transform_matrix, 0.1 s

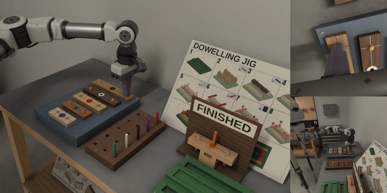R 748 -177 41, 1 0 -100, -99 11 -1, 0. Base. Camera 44 -669 571, 73 43 -54, 53 -84 5
matrix: -0.113 -0.994 0.007 0.748 -0.994 0.113 -0.003 -0.177 0.002 -0.007 -1.000 0.041; gripper: 0.000
base: 0.000 0.000 0.000

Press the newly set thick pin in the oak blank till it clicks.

matrix: -0.113 -0.994 -0.008 0.749 -0.994 0.112 0.004 -0.176 -0.003 0.008 -1.000 0.017
